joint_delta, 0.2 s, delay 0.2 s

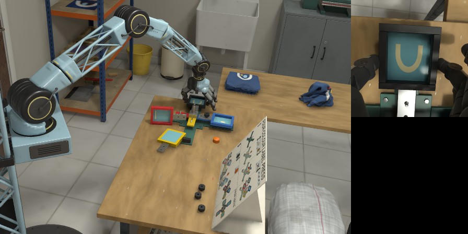R joints -19 58 -6 71 27 39 31, 913 294 50, 18 26 -95, 83 -55 1, 93, tips 0 -61 176, 30 94 176, 0 55 178, -30 95 176. Torso joints 544. Base. Camera -28 -1409 1117, 37 77 -52, 92 -39 7

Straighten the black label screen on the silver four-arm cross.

R500501500502501497500487t500503500i500500500m500494500r500500500 B500500500
